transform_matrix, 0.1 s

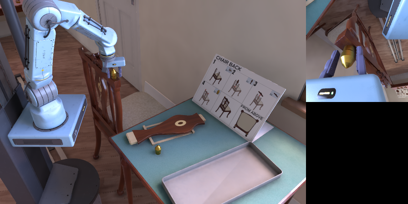R 347 140 979, -1 -1 -100, -98 -21 1, 44. Base. Camera 568 -906 1645, -1 78 -62, 100 1 0
matrix: 0.210 -0.978 -0.013 0.347 -0.978 -0.210 -0.009 0.140 0.006 0.015 -1.000 0.979; gripper: 0.044
base: 0.000 0.000 0.000

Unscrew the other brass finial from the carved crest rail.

matrix: -0.282 -0.959 -0.007 0.348 -0.959 0.282 -0.003 0.149 0.005 0.006 -1.000 0.980
base: 0.000 0.000 0.001
